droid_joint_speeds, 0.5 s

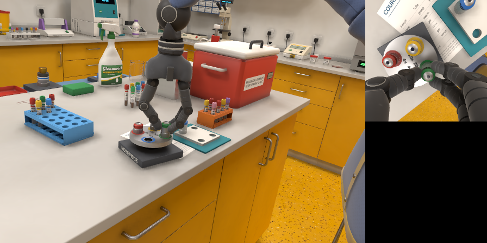R joints 127 18 -118 121 -59 23 -19, 606 1 92, -1 0 -100, -87 -49 1, 12, tips 0 -18 176, 15 17 178, -15 16 177. Torso joints 617. Base. Camera 298 658 380, 34 -87 -36, -91 -40 10

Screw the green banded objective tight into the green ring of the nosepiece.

[-0.10, 0.06, 0.12, 0.00, -0.14, -0.05, 1.79, 1.00, 0.000, 0.000, 0.000, 0.000, 0.000, 0.000, 0.000, 0.000, 0.000, 0.003, 0.000, 0.000, 0.000]
